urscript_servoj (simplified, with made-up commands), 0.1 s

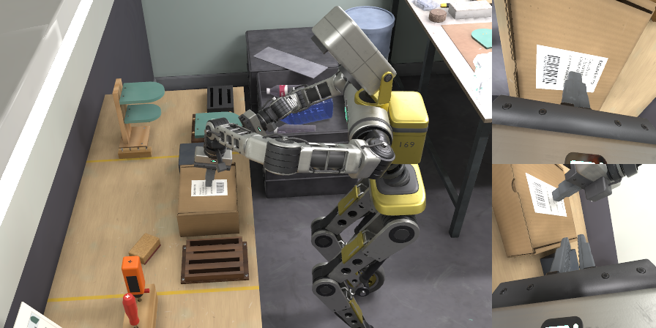R joints 47 26 -56 126 15 -67 144, 480 20 171, 78 53 -34, 37 5 93, 14. L joints 114 27 -119 87 101 -69 -28, 538 143 118, 21 2 -98, 97 12 21, 0. Torso joints 354. Base. Camera 277 1446 1277, 8 -77 -64, -100 -7 -4
right: servoj([0.8279, 0.4593, -0.9786, 2.1955, 0.2589, -1.1612, 2.5061])
right: rq_move(222)
left: servoj([1.9841, 0.4798, -2.0728, 1.5151, 1.7699, -1.1997, -0.4967])
left: rq_move(255)
set_torso([0.354])
set_base([0.000, 0.000, 0.0000])

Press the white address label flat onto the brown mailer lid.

right: servoj([0.8261, 0.4578, -0.9800, 2.1943, 0.2544, -1.1615, 2.5074])
left: servoj([1.9641, 0.4837, -2.0807, 1.5294, 1.7499, -1.1801, -0.4808])
left: rq_move(254)
set_base([0.000, 0.000, 0.0001])
